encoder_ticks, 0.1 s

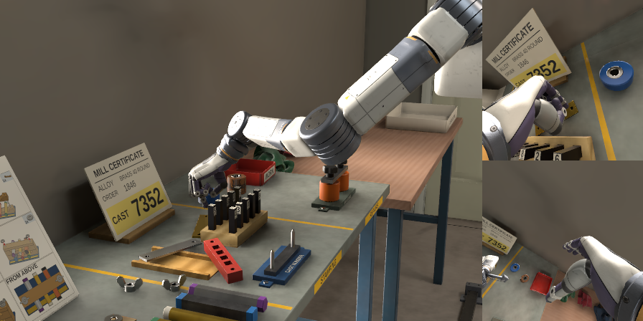R joints 119 11 -89 70 -97 87 -121, 625 8 1422, 0 0 -100, 100 0 0, 96, tips 15 -12 123, 21 106 124, 4 106 125, -13 107 122, -28 104 102. L joints 42 28 -58 75 15 -65 67, 646 207 890, 0 0 -100, -94 -33 0, 0, tips 21 -44 80, 17 -48 125, 6 -44 74, -10 -40 66, -22 -38 60. Torso joints 859. Camera -110 1696 1460, 39 -88 -27, -91 -40 0
3402,2175,1038,2847,941,3039,674,96,15,-12,123,21,106,124,4,106,125,-13,107,122,-28,104,102,2522,2363,1385,2903,2217,1303,2808,0,21,-44,80,17,-48,125,6,-44,74,-10,-40,66,-22,-38,60,859

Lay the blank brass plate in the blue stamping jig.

3402,2174,1038,2847,941,3039,674,96,15,-12,123,21,106,124,4,106,125,-13,107,122,-28,104,102,2516,2360,1385,2896,2210,1308,2816,0,21,-44,80,17,-48,125,6,-44,74,-10,-40,66,-22,-39,60,859
